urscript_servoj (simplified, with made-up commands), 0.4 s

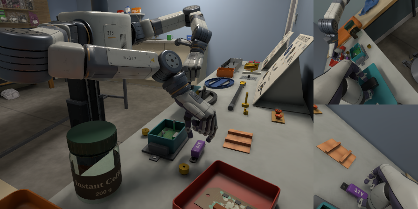R joints 85 53 -97 112 48 -65 69, 574 -212 60, 0 -1 -100, 100 0 0, 23, tips 15 21 125, 15 74 125, 6 44 74, -10 40 66, -21 39 60. L joints 113 46 -119 118 -59 40 143, 429 79 123, 0 0 -100, 0 100 0, 10, tips 16 -29 124, 16 -63 125, 7 -45 62, -11 -43 56, -22 -41 51. Torso joints 732. Camera 708 -724 354, -44 82 -35, 88 47 -1
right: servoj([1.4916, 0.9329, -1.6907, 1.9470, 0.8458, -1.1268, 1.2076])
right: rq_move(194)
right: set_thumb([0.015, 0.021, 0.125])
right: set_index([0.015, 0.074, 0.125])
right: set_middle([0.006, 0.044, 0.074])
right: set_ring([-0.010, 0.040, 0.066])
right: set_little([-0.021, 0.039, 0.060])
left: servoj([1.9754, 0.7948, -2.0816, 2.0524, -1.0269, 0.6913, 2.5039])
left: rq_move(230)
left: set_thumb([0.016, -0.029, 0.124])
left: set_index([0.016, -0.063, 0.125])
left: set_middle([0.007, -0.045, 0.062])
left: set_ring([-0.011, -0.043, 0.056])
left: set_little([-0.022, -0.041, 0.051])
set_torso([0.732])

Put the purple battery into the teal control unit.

right: servoj([1.4439, 0.9287, -1.7000, 1.9340, 0.8008, -1.0936, 1.2305])
right: rq_move(192)
right: set_thumb([0.015, 0.020, 0.125])
right: set_middle([0.006, 0.043, 0.074])
right: set_ring([-0.010, 0.040, 0.065])
left: rq_move(255)
left: set_thumb([0.017, -0.039, 0.121])
left: set_index([0.017, -0.052, 0.122])
left: set_ring([-0.010, -0.043, 0.056])
